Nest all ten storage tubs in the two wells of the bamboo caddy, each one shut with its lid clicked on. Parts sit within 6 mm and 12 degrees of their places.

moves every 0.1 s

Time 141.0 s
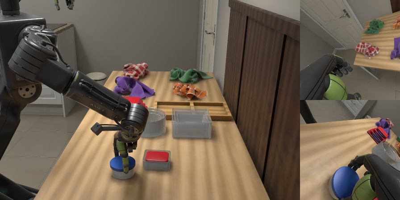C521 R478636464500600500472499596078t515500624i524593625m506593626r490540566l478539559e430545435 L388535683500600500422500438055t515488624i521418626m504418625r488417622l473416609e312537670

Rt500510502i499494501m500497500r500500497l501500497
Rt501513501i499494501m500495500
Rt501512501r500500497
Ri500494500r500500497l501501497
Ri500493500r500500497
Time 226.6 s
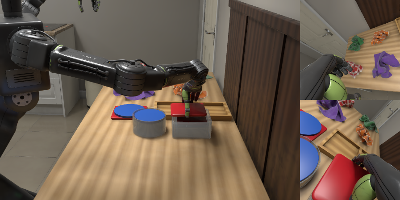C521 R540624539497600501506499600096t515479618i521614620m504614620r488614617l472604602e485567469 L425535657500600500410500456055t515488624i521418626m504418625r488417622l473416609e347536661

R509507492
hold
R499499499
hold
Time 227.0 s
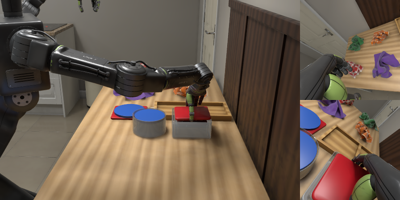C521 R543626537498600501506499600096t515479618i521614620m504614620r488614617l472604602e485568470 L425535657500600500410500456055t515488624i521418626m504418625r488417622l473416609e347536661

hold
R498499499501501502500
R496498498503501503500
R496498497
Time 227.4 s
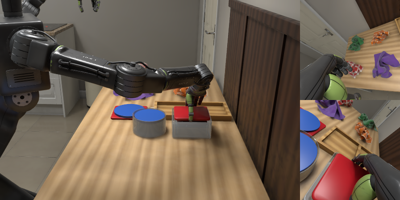C521 R542626537495600503507497600096t515479618i521614620m504614620r488614617l472604602e485568470 L425535657500600500410500456055t515488624i521418626m504418625r488417622l473416609e347536661

R497499498501500501500t500503501i500494503m500498501r501499501
Rt499501500i500498501m500499500r500499500
Rt499499499i500501499m500501499r500501499l500501499
Rt501497498i500503497m500503497r500503497l500503498
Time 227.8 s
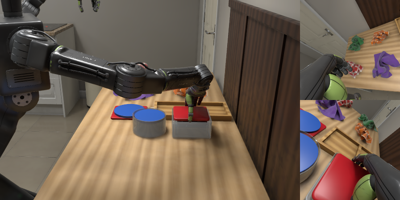C521 R542626537495600504507497600096t515478617i521616619m504616620r488615616l472604602e485569469 L425535657500600500410500456055t515488624i521418626m504418625r488417622l473416609e347536661

R500498499t502495498i500504497m500504497r500504497l500505497
R500497499t498496498r500504498
R499495499t499498499i500503498l501507494
R501493497499500498500
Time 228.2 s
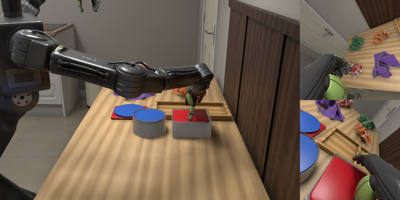C521 R542624537495600504507497600096t515474615i521619616m504619617r488620614l472610598e485568469 L425535657500600500410500456055t515488624i521418626m504418625r488417622l473416609e347536661

R502491495498500497500t501503502i500492505m500495504r500494504l500496503
R501494496t500512507i500487508m500489507r500487508l500485509
Rt500512507i500486508m500489507r500487507
Rt500511506i500486505m500488505r500487504
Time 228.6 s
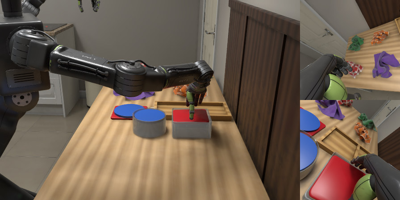C521 R543623536497600502507498600096t515482620i521609623m504610623r488609620l473599605e485567468 L425535657500600500410500456055t515488624i521418626m504418625r488417622l473416609e347536661

Rt500508503i500487502m500488502r500488501l500498501
Rt500513503i500490501m500489501r500488500l500499501
Ri500495500m500495500r500495500
Ri500497500m500495500r500496500l500498501
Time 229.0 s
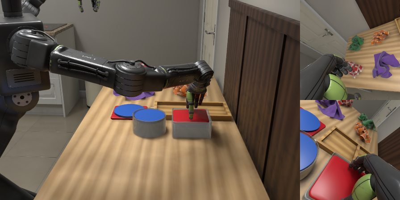C521 R543623536497600502507498600084t515497625i521595625m504598625r488596621l473595607e485567468 L425535657500600500410500456055t515488624i521418626m504418625r488417622l473416609e347536661

Rt500504500m500496500
Rt500499500m500499500
R499499499500500499500t500506500i500496500m500499500
R494502501500500494500t500501500i500499500m500499500e499498490
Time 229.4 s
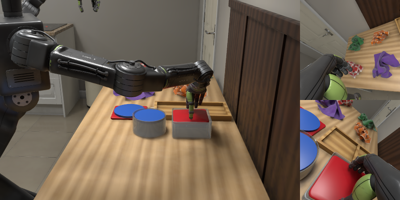C521 R543623536498600502507498600080t515499625i521593625m504595625r488594621l473595607e485567468 L425535657500600500410500456055t515488624i521418626m504418625r488417622l473416609e347536661

R488506503500500490500t500508501i500496501m500497500e496499481
R490505502500499493500t500499499i500502500m500499500e497500488
R496503500
R501501500500500500500t500497499
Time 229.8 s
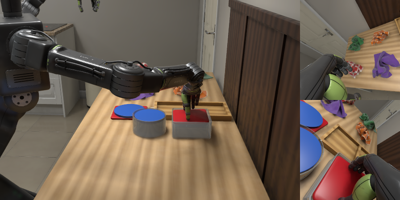C521 R540625537507600501506498600076t515502624i521593625m504593625r488594621l473595607e483567463 L425535657500600500410500456055t515488624i521418626m504418625r488417622l473416609e347537661

R503501500
R504500499t500498500
R505500498t498499500
R504501498
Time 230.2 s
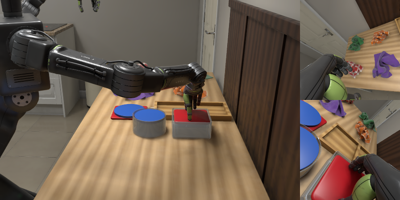C521 R542625537507600501506499600079t516499624i521593625m504593625r488594621l473595607e484567464 L425535657500600500410500456055t515488624i521418626m504418625r488417622l473416609e347537661

R502500499
hold
R500499499t498501500
R500497499t498502500
R500495499
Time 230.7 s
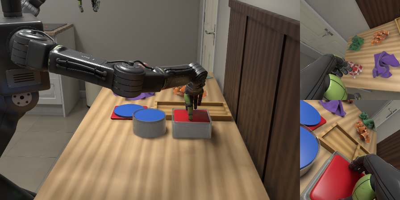C521 R542625537507600501506499600079t515500624i521593625m504593625r488594621l473595607e484567465 L425535657500600500410500456055t515488624i521418626m504418625r488417622l473416609e347537661

R499495499t500501500
hold
hold
hold
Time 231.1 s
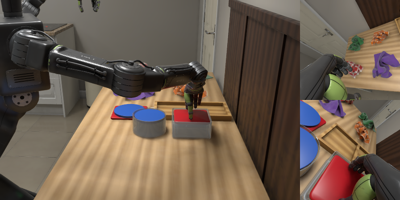C521 R542624537507600501506498600078t514501624i521593625m504593625r488594621l473595607e484566465 L425535657500600500410500456055t515488624i521418626m504418625r488417622l473416609e347537661

R502501497500500505500
R503504495500500510500
R501508497501500507500
R500512499
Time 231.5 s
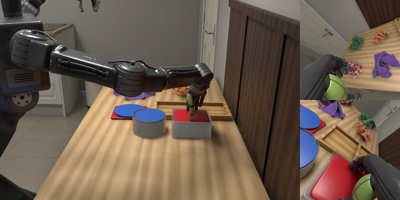C521 R543625536498600502506498600078t515500624i521593625m504593625r488594621l473595607e485568469 L425535657500600500410500456055t515488624i521418626m504418625r488417622l473416609e347537661

R499518498
R498523497t501502501
R498525497m499502501
R499527496t501504501m499503501
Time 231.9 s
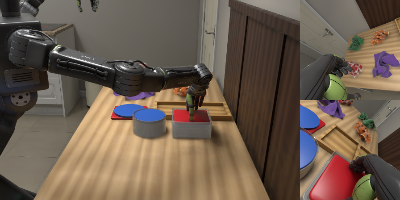C521 R543626537499600502507498600080t514496624i521593625m504590624r488594621l473595607e485568471 L423535657500600500410500456055t515488624i521418626m504418625r488417622l473416609e347536661

Rt501506501m499505502
R499527494t501507501m499506502
Rt501508501m499507502
Rt501509501m499508502
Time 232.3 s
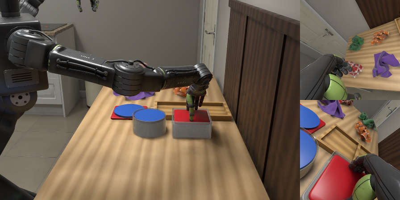C521 R543626537499600502507498600080t515496624i521593625m504590624r488594621l473595607e485569472 L423535657500600500410501456055t515488624i521418626m504418625r488417622l473416609e347536661

R499525494t501510502m499508503
R499512494m499508503
R499499495t501510502m499508503
R499493497m499506502
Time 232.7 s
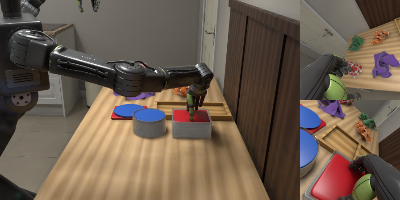C521 R543625536498600502506499600075t515505626i521593625m504598627r488594621l473595607e485568470 L425535657500600500410500456055t515488624i521418626m504418625r488417622l473416609e347536661

R499488500t501501500i500499500m499504500
R498485499500500500500t500502500i500496501m500497499
R497486498t500510500i499491501m501493499e502492499
R498488499t500520499i499487501m501490499e502492500
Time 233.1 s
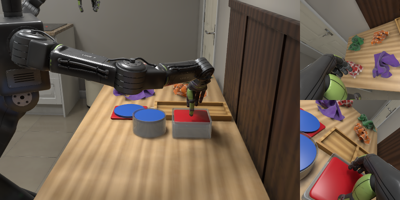C521 R543620536498600501506499600065t516511626i521587626m504594626r488594621l473595607e485566468 L424535657500600500410500456055t515488624i521418626m504418625r488417622l473416609e347537661

R500490499t499492499i500504499m500498499
R500493499
hold
Rt500493499m500501500
